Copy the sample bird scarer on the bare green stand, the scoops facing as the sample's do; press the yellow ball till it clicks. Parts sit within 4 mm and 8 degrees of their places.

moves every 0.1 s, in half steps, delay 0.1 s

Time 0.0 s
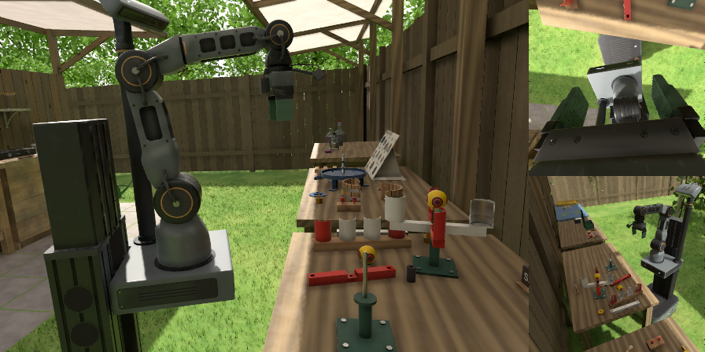C511 R509510475500600500515500401094e428478464

hold
B500500502
B500500507
B500500515
B500500523
B500500531
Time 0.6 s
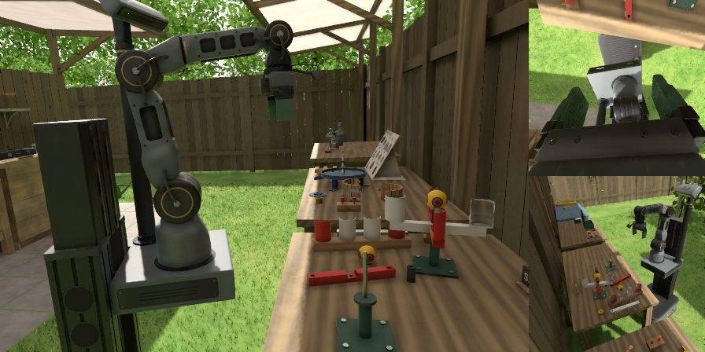C511 R509510477500600500517500401094e428478464

B500500538
B500500544
R499500502 B500500550
B500500556
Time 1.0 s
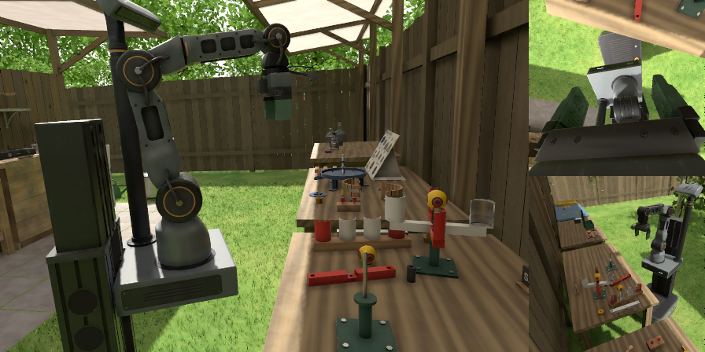C511 R507510485500600500527500404094e428478464

B500500562
B500500567
B500500571
B500500575
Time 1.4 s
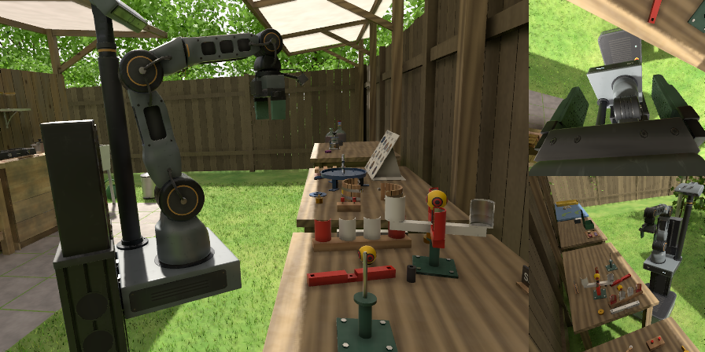C511 R503510497500600500542500409094e428478464

B500500579
B500500583
B500500585
B500500586
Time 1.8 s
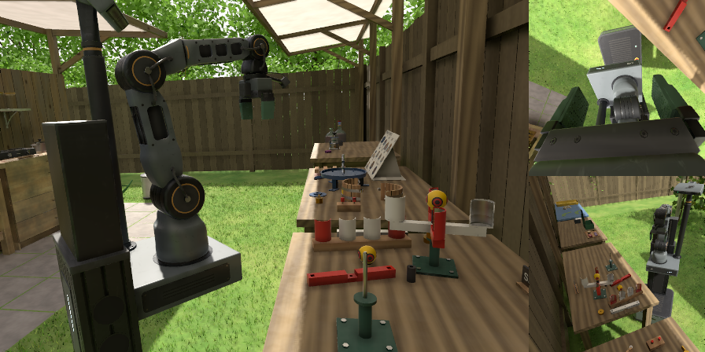C511 R492510515500600500563500422094e428478464

B500500587
B500500588
B500500587
B500500586
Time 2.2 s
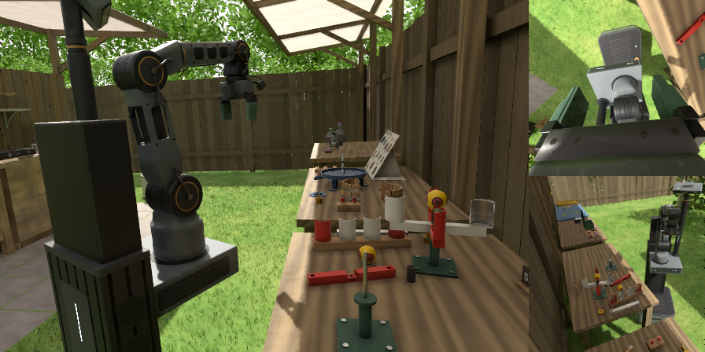C511 R477510530500600500581500441094e428478464

B500500584
B500500582
B500500579
B500500575
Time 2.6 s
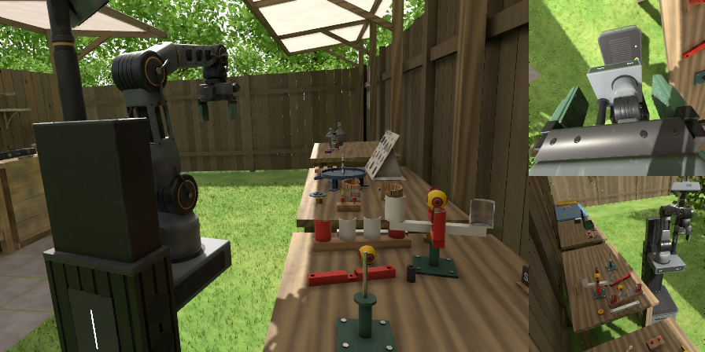C511 R462510539500600500592500460094e428478464

B500500571
B500500566
B500500561
B500500555
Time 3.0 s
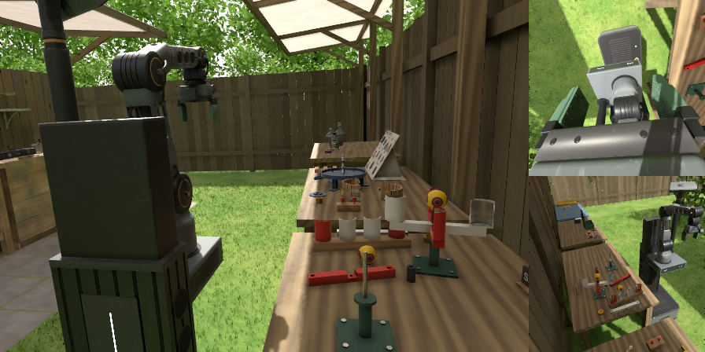C511 R443510545500600500598500483094e428478464

B500500549
B500500542
B500500535
B500500528
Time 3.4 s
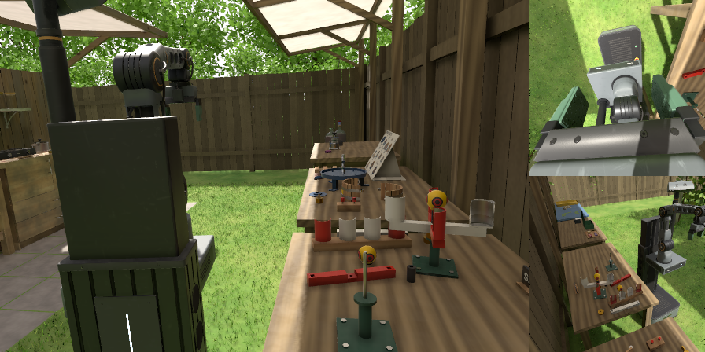C511 R431510546500600500600500498094e428478464

B500500521
R502500501 B500500514
hold
B507500495
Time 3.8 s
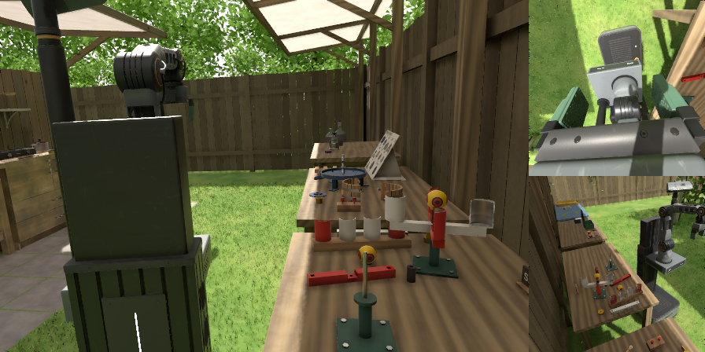C511 R426510546500600500600500504094e428478464

B522500481
B538499467
R502502508 B546498459
B545498461
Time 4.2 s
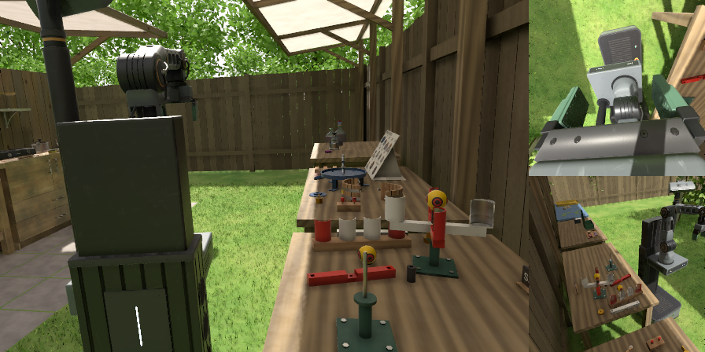C511 R429510554500600500600500500094e427478472

B535499472
B518500486
R497500496 B505500494
R498498492 B500500493
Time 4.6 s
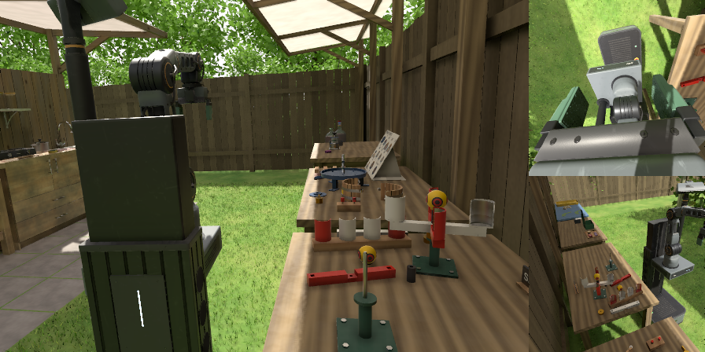C511 R438510570500600499600500491094e428478487

B501500484
B503500474
B504500466
B505500460
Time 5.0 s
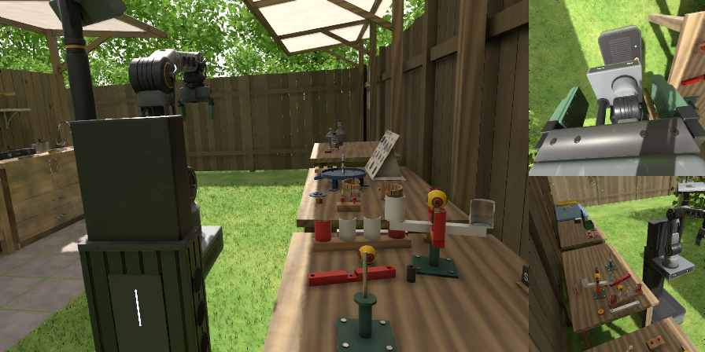C511 R441510569500600500599500487094e428478488

R502500501 B506499454
B507499448
B508499442
B509499436
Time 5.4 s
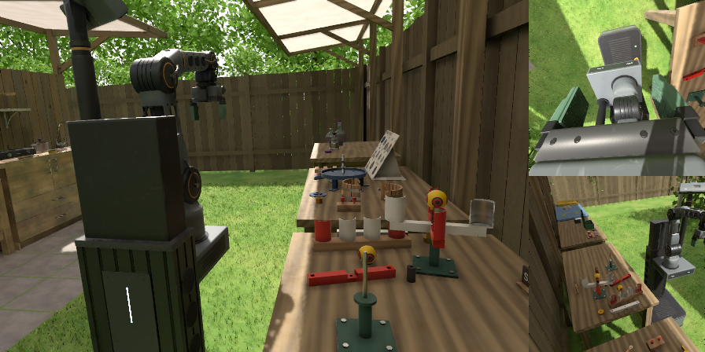C511 R452510569500600500597500474094e429478490

B509499431
B510499427
R501500498 B510499423
B511499420
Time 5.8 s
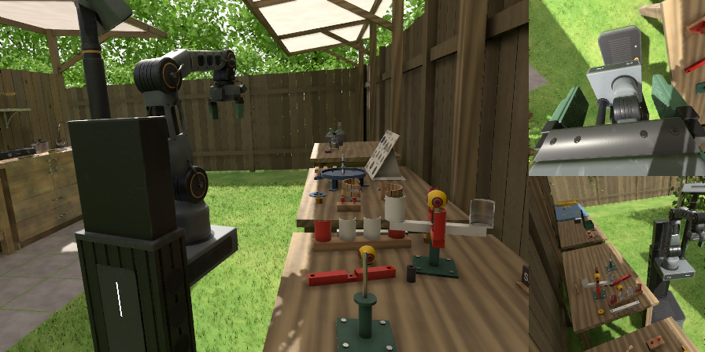C511 R468510566500600500590500455094e430478494

B511499417
B511499416
B511499414
B512499414
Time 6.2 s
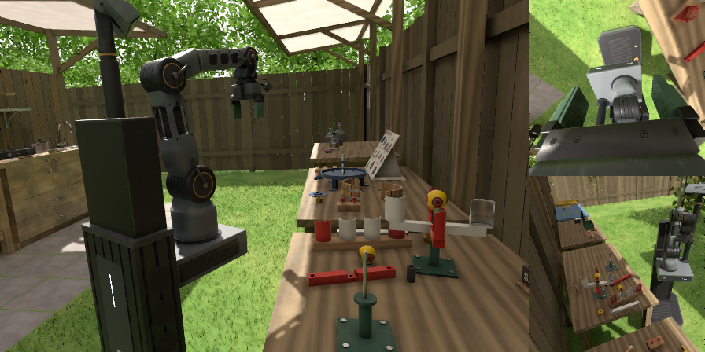C511 R488510559500600500576500435094e433478498

B512499414
B511499415
B511499416
B511499418
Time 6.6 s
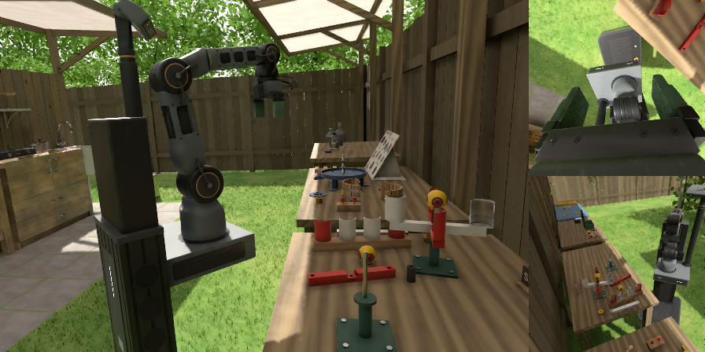C511 R505510547500600500557500418094e436478501

B510499422
B509499426
B509499430
B509499434
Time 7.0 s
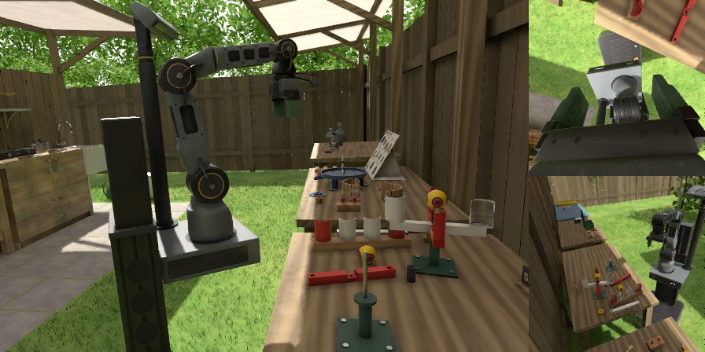C511 R517510531500600500537500407094e440478503

B508499440
B507499446
B506499452
B506499458
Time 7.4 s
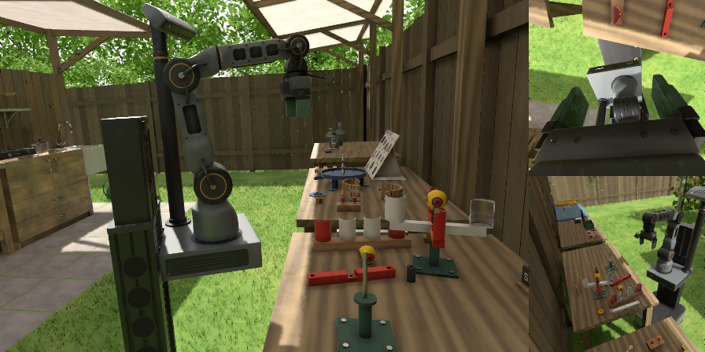C511 R525510518500600500519500402094e444478504

B505499466
B504499473
R499500502 B502499481
B501499488
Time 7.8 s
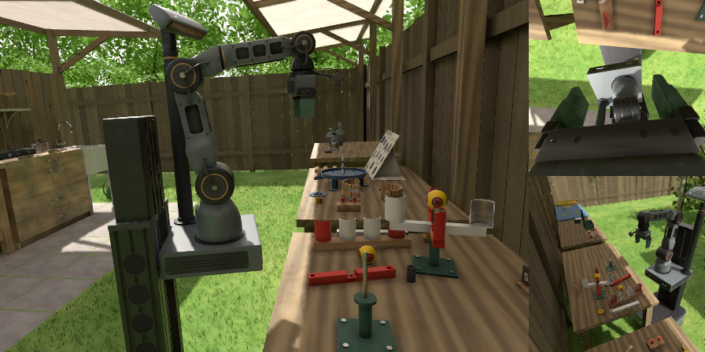C511 R528510510500600500509500400094e446478505

hold
hold
hold
R512508504497492501464 B500500500
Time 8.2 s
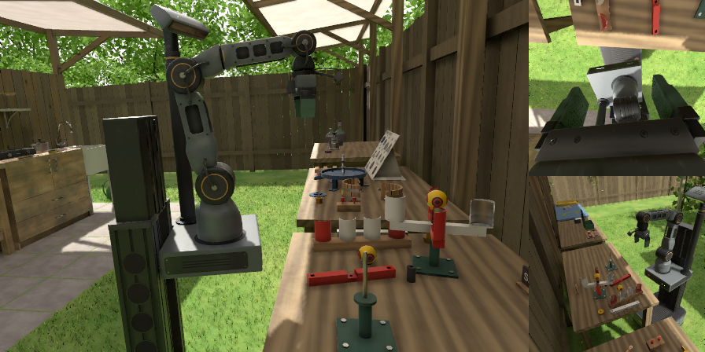C511 R528510508500600500507500400094e446478505

R525520509495484502500
R543534516493470505500
R557546521490460506500
R571556524487452507500
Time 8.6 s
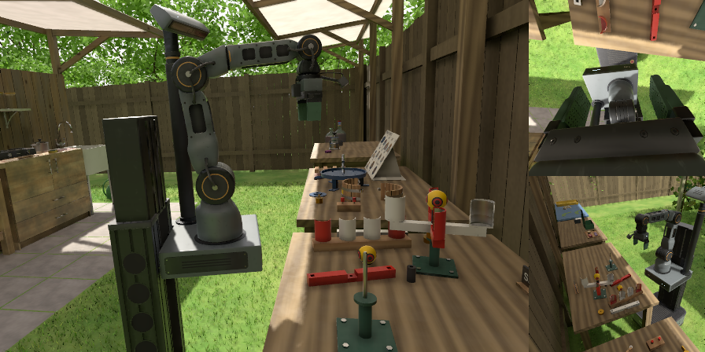C511 R533514510498600497519497402083e451477504

R579562526485446508500
R583562528483444507500
R582564530483444507500
R582564530485444508500
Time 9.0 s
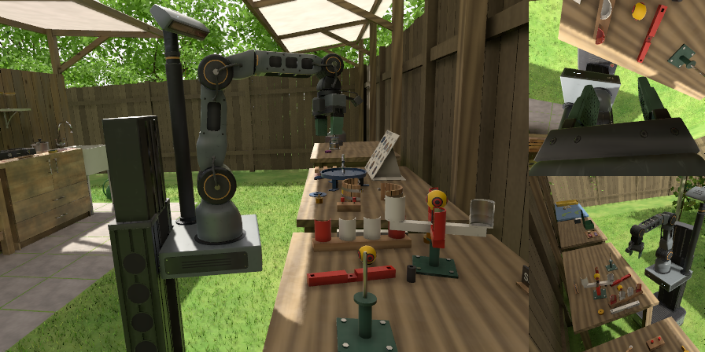C511 R549526515496599485554490416058e469477507

R584564529485442508500
R585564527485442508500
R584562529486444506500
R584562529486444506500
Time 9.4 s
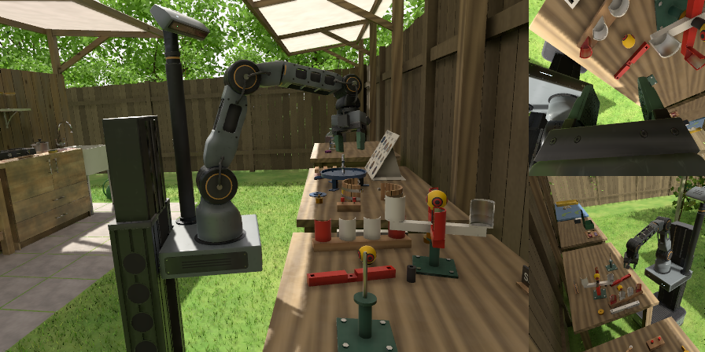C511 R565538520498596474581486442058e487481513

R584562529483444507500
R584564529483444507500
R586564530486442506500
R586562530486442506500
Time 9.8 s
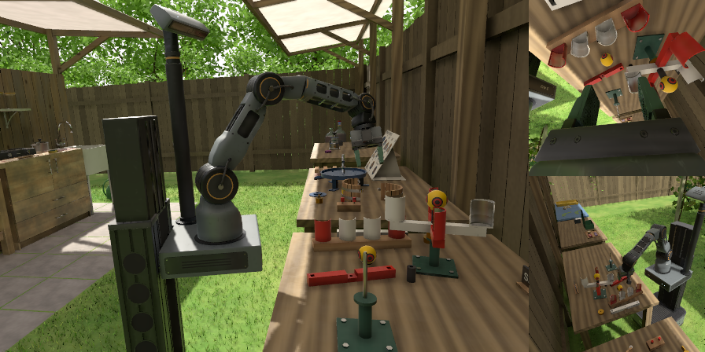C511 R585553527506592462598488486058e503490520

R585562527486444506500
R584566524486444506500
R581572518484446505500
R577578509486450501500
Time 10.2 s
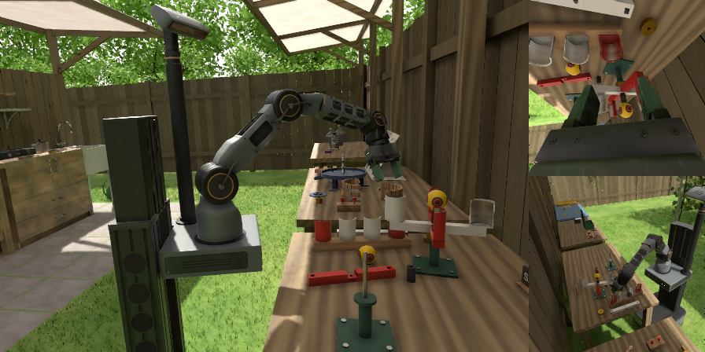C511 R602567533517589458596494528058e517503526

R571582499488454501500
R562586485490458497500
R555590477493462496500
R546588473494468494500
